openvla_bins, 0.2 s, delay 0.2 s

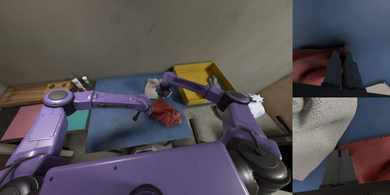R 103 18 762, -17 67 72, 74 57 -36, 3. L 13 103 706, 19 36 91, -65 -64 39, 9. Base. Head -8 58. Camera 673, 0 -53 -85

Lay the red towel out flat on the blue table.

127 123 120 128 129 129 4 126 123 120 128 128 128 18 128 128 128 128 128
